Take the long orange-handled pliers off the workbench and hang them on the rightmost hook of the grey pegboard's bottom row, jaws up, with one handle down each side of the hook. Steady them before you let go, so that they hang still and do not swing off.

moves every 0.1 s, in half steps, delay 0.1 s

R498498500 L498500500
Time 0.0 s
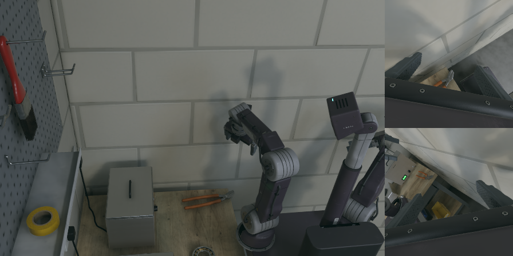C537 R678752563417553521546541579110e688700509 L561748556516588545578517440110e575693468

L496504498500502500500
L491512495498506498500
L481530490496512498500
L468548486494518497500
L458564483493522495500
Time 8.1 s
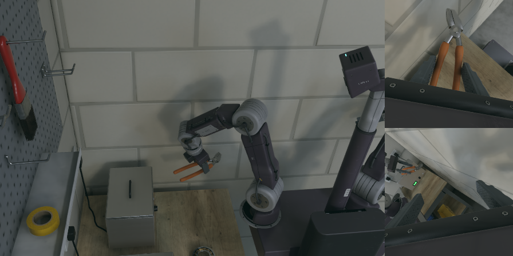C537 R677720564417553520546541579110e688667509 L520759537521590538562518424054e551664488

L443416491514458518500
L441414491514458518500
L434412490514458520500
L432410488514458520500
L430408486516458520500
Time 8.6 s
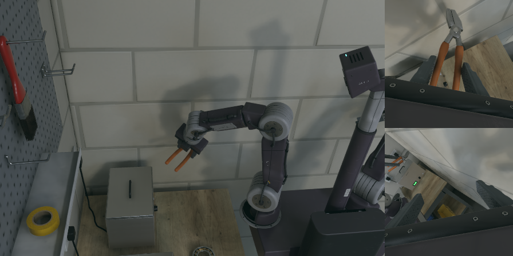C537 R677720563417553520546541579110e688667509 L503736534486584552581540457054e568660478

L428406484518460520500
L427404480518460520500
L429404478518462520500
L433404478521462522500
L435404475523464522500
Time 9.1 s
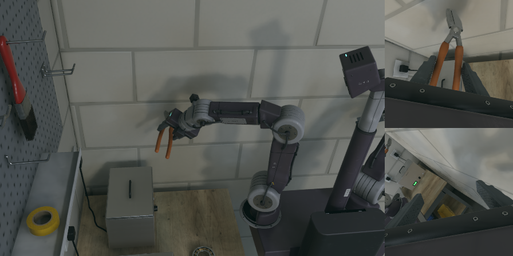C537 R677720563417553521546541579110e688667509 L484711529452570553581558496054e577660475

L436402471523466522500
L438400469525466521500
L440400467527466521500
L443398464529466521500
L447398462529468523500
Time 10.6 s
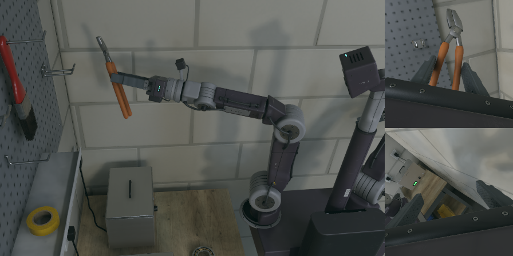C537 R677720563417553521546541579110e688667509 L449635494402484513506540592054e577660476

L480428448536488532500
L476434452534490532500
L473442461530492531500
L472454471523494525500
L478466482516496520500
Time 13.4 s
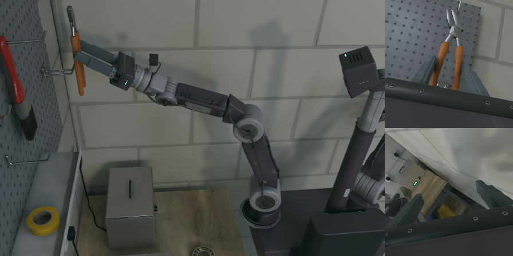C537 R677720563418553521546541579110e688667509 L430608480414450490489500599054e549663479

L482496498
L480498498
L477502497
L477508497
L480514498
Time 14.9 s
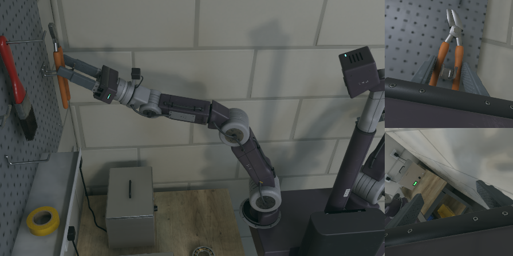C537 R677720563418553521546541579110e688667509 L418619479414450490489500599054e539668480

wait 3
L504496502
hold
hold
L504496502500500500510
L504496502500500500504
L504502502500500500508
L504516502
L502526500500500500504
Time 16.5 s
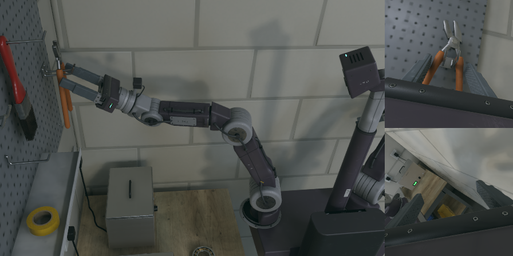C537 R677720563418553521546541579110e688667509 L419627479414450490488500599077e541667480

L500518500500500500508
L500514500
L500510500500500498506
L500512502
L502514502500500500506
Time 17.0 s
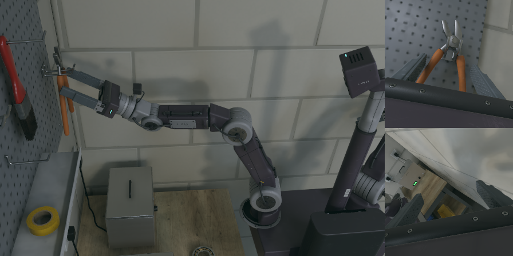C537 R677720563418553521546541579110e688667509 L419631479414450490488500599091e541667480

L502514500
L502512500500500500506
L500512500
L502508500500500500504
L502506500
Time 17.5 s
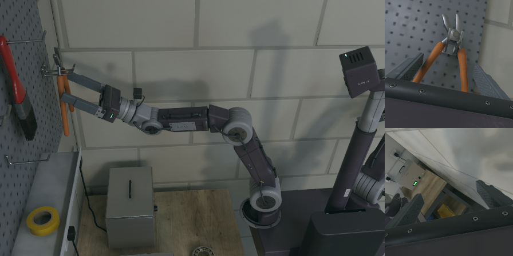C537 R677720563418553521546541579110e688667509 L419635479414450490488500599107e541667480

L502502500500500500503
L500498500
L504494500
L514490500
L530486502
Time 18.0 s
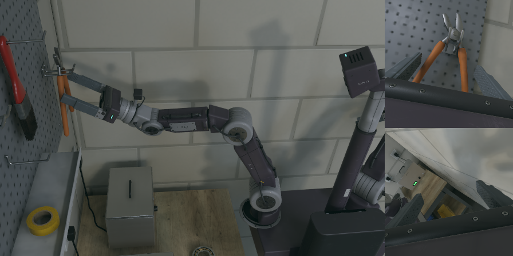C537 R677720563418553521546541579110e688667509 L419635479414450490488500599110e541667480

L551484506
L569486508
L583488506
L585490506
L577494507
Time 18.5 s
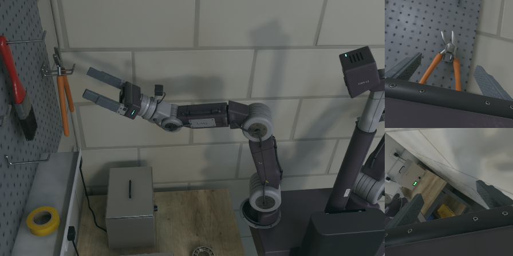C537 R677720563418553521546541579110e688667509 L436632481414450490488500599110e555662479

L559498505
L537500504
L518500502
hold
hold
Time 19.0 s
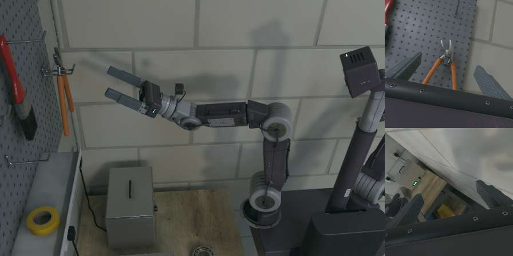C537 R678720563417553521546541579110e688667509 L448632482414450490488500599110e568660477

hold
hold
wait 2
L498500500
L496500500
hold
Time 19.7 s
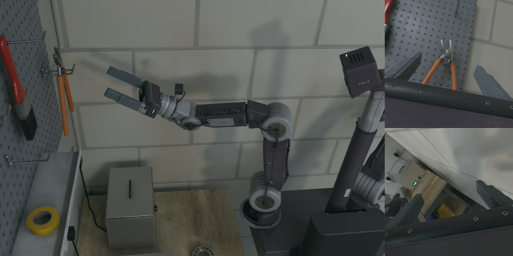C537 R678720563417553521546541579110e688667509 L447632482414450490488500599110e568660477

hold
hold
hold
hold
L500500500
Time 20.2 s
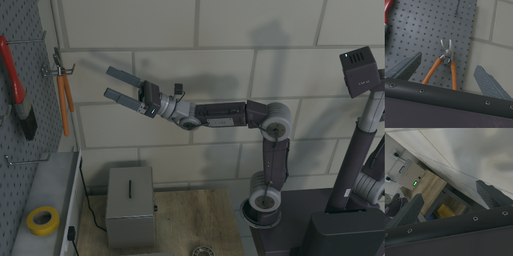C537 R677720563417553521546541579110e688667509 L447632482414450490488500599110e568660477

hold
hold
hold
hold
hold
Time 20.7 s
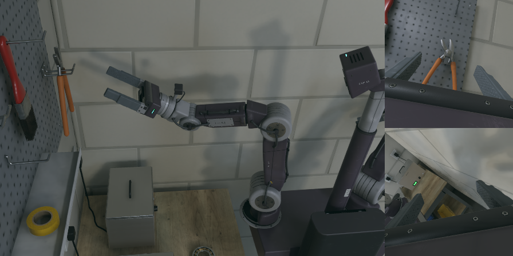C537 R677720563417553521546541579110e688667509 L447632482414450490488500599110e568660477

done
